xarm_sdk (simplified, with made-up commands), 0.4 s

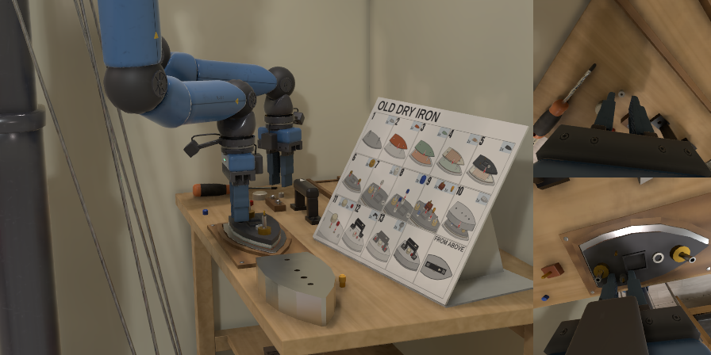R 294 16 851, 0 0 -100, -5 -100 0, 22. L 458 304 841, 0 0 -100, 54 -84 0, 27. Base. Camera -77 -1615 1296, 25 94 -22, 97 -26 -3
right.set_servo_cartesian([293.7, 15.6, 850.8, -180.0, -0.1, -3.1])
right.set_gripper_position(195)
left.set_servo_cartesian([457.9, 303.9, 841.4, -180.0, 0.0, 32.9])
left.set_gripper_position(240)
base.move(0.0, 0.0, 0.0)

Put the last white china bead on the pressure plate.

right.set_servo_cartesian([297.4, -3.5, 887.7, -180.1, 0.0, -4.6])
right.set_gripper_position(197)
left.set_servo_cartesian([458.8, 306.7, 826.2, -180.0, 0.0, 32.9])
base.move(0.2, 0.0, 0.0)
